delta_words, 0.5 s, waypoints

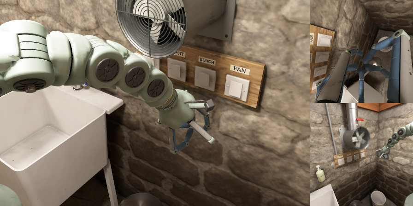R 110 532 632, 49 80 36, -82 56 -13, 9, tips 0 0 192, 15 -5 133, 9 13 133, -9 13 133, -15 -5 133. Camera 1697, -2 56 83, 100 3 0

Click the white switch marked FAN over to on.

R right 89 down 46 away 169 tipaway 17 ccw 4 tipright 25t500500500i501499500m500500500r500500500l499499500
